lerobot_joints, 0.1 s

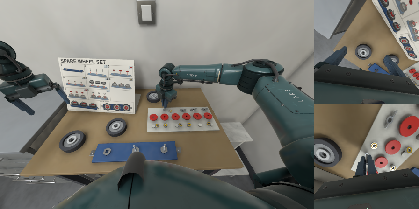R joints 89 28 -101 81 -89 78 -69, 525 -130 54, 0 1 -100, -84 -54 -1, 7. L joints 107 62 -102 92 -81 93 -130, 478 364 181, 0 -1 -100, 35 -93 1, 110. Torso joints 403. Base. Head -10 45. Camera 110 -14 484, 70 -12 -70, -17 -99 0
{"right_j1.pos": 89.1, "right_j2.pos": 27.9, "right_j3.pos": -100.8, "right_j4.pos": 81.2, "right_j5.pos": -88.6, "right_j6.pos": 78.2, "right_j7.pos": -69.3, "right_grip.pos": 6, "left_j1.pos": 107.2, "left_j2.pos": 62.0, "left_j3.pos": -102.4, "left_j4.pos": 91.6, "left_j5.pos": -81.4, "left_j6.pos": 92.5, "left_j7.pos": -130.3, "left_grip.pos": 100, "t1.pos": 403.4, "forward.pos": 0.0, "left.pos": 0.0, "turn_left.pos": 0.0, "pan.pos": -9.8, "tilt.pos": 44.7}

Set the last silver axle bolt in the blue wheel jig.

{"right_j1.pos": 93.0, "right_j2.pos": 28.1, "right_j3.pos": -100.8, "right_j4.pos": 82.6, "right_j5.pos": -85.8, "right_j6.pos": 80.7, "right_j7.pos": -68.9, "right_grip.pos": 0, "left_j1.pos": 107.4, "left_j2.pos": 62.0, "left_j3.pos": -102.3, "left_j4.pos": 91.5, "left_j5.pos": -81.3, "left_j6.pos": 92.8, "left_j7.pos": -130.3, "left_grip.pos": 100, "t1.pos": 401.7, "forward.pos": -0.2, "left.pos": 0.0, "turn_left.pos": 0.0, "pan.pos": -9.8, "tilt.pos": 44.7}
